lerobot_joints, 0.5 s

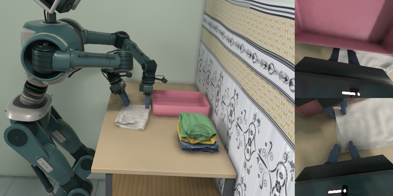R joints 85 -19 -112 88 -119 87 122, 364 136 16, 48 -12 -87, -16 -99 5, 33. L joints 83 32 -100 94 83 -74 -121, 469 117 13, 1 -5 -100, -7 -100 5, 25. Torso joints 338. Base. Camera 340 -1385 646, 8 93 -37, 100 -6 6
{"right_j1.pos": 85.2, "right_j2.pos": -18.7, "right_j3.pos": -111.5, "right_j4.pos": 88.3, "right_j5.pos": -118.7, "right_j6.pos": 87.3, "right_j7.pos": 121.8, "right_grip.pos": 30, "left_j1.pos": 82.6, "left_j2.pos": 32.3, "left_j3.pos": -100.3, "left_j4.pos": 94.4, "left_j5.pos": 83.0, "left_j6.pos": -73.7, "left_j7.pos": -120.6, "left_grip.pos": 23, "t1.pos": 337.7, "forward.pos": 0.0, "left.pos": 0.0, "turn_left.pos": 0.0}

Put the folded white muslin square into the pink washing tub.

{"right_j1.pos": 85.3, "right_j2.pos": -17.7, "right_j3.pos": -111.8, "right_j4.pos": 89.6, "right_j5.pos": -118.6, "right_j6.pos": 87.5, "right_j7.pos": 121.9, "right_grip.pos": 17, "left_j1.pos": 82.2, "left_j2.pos": 31.7, "left_j3.pos": -100.2, "left_j4.pos": 94.2, "left_j5.pos": 82.8, "left_j6.pos": -73.2, "left_j7.pos": -120.1, "left_grip.pos": 13, "t1.pos": 337.2, "forward.pos": 0.0, "left.pos": -0.3, "turn_left.pos": 0.0}
